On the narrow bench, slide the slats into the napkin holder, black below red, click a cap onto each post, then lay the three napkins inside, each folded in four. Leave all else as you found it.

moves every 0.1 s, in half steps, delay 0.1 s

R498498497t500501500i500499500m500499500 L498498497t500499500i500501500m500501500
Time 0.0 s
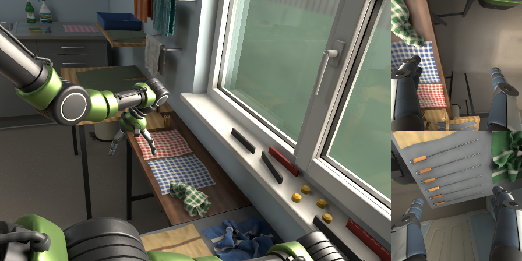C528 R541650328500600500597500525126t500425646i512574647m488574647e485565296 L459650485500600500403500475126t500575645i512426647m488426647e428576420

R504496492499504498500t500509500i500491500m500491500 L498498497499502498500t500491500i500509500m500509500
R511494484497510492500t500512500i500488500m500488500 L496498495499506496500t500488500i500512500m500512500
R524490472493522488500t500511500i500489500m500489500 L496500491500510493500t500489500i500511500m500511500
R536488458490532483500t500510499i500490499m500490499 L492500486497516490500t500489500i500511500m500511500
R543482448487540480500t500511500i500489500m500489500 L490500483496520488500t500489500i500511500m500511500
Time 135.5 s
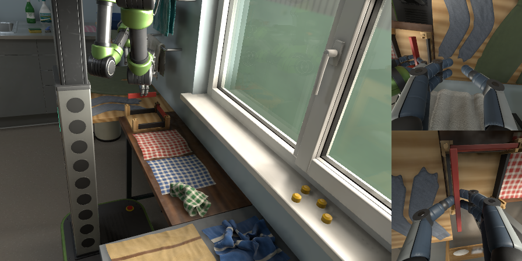C528 R442665655505599490545489411003t500490644i512511646m488510646e452602559 L414631685500600500458500591016t500518646i512485646m488485646e404611593

hold
hold
hold
R500504497
R500510500 L499498498
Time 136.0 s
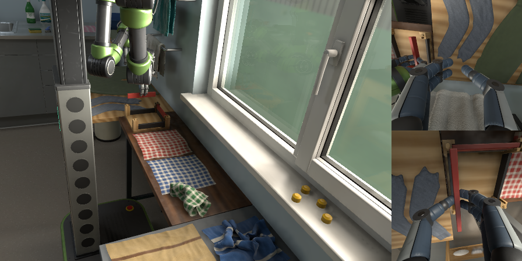C528 R441665656505599490545489411003t500490644i512511646m488510646e452602559 L413631686500600500458500591016t500518646i512485646m488485646e404611593

R501522504
R504530505
R505532504502502499500
R504532502
R503526500
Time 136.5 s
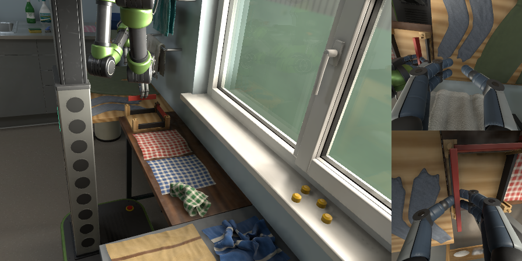C528 R442670657505599490545489411003t500490644i512511646m488510646e452601561 L413631686500600500458500591016t500518646i512485646m488485646e404611593

R502520499
R500512500
hold
hold
hold
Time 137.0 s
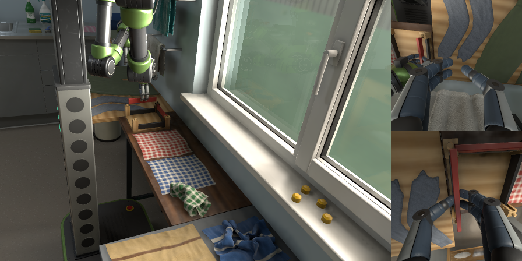C528 R443674657506599491544489411003t500490644i512511646m488510646e452601562 L413631686500600500458500591016t500518646i512485646m488485646e404611593

hold
R500500497
R500506497
R499510498501502502500
R497512500
R497512500
R497510500
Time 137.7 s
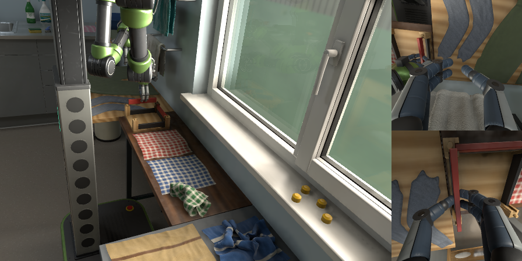C528 R442675657505599491544490411003t500490644i512511646m488510646e452601562 L413631686500600500458500591016t500518646i512485646m488485646e404611593

R499506498
R499502498500500500500
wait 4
R499500498
R499502498t500525487i500475485
R499506498
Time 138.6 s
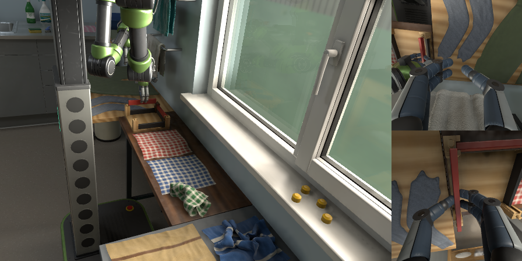C528 R442677658505599491544490411003t500490644i512511646m488510646e452600563 L413631686500600500458500591016t500518646i512485646m488485646e404611593

R499508496
R499510496
R499512496
R499514498
R499514498
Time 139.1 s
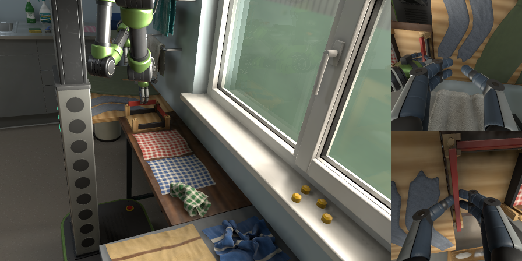C528 R442679658505599491544490411003t500489645i512510645m488509646e452600563 L413631686500600500458500591016t500518646i512485646m488485646e404611593

R499514498
R499514498t500527486i500476487
R499514498
R499514498500500500500
R499514498
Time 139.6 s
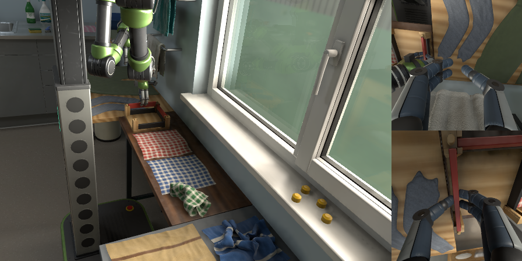C528 R442682658505599491544489411003t500489645i512510645m488509646e452599564 L413631686500600500458500591016t500518646i512485646m488485646e404611593

R499514498
R499516498
R499516498
R499516498
R499498498
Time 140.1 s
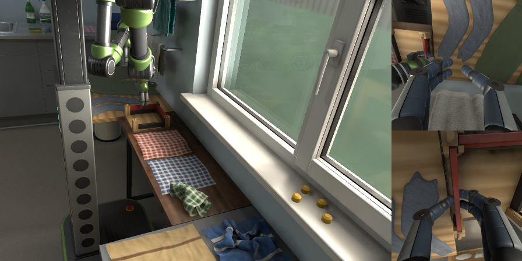C528 R442685658505599491543490411003t500490645i512510645m488510646e452598566 L413631686500600500458500591016t500518646i512485646m488485646e404611593

hold
hold
hold
hold
hold
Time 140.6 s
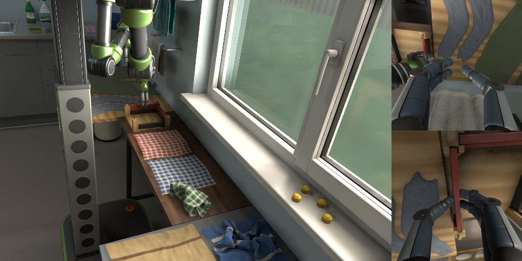C528 R442685658505599491543490411003t500490645i512510645m488510646e452598566 L413631686500600500458500591016t500518646i512485646m488485646e404611593

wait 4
Rt500525486i500476487m500476487
Rt500512495i500488495m500488495
Rt500499500i500500501m500500501
Rt500498500i500501500m500501500
Rt500497500i500502500m500502500
Rt500497500i500503499m500503499
Rt500492500i500507500m500507500
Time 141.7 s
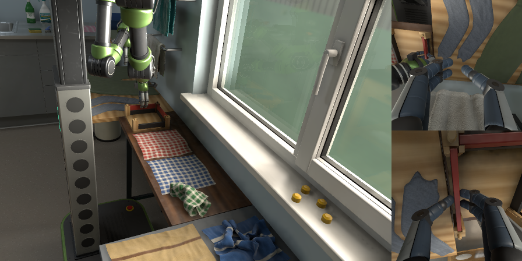C528 R442685658505599491544489411009t500487645i512513646m488513647e452598566 L413631686500600500458500591016t500518646i512485646m488485646e404611593

Ri500508500m500507500
R499498496i500504500
Ri500502500
hold
Ri500500501
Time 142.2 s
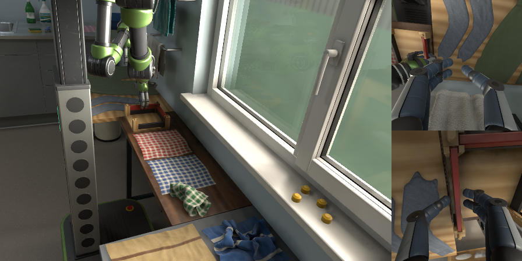C528 R442684658505599491544489411023t500479645i512520646m488520647e452599566 L413631686500600500458500591016t500518646i512485646m488485646e404611593

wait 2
R500476497
R501452494t500504499i500496499m500496499
R502424479499504498500t500502500i500498500m500498500
R505408456499506498500t500504499i500496499m500496499
R519412426498512497500t500499500i500500501m500501500
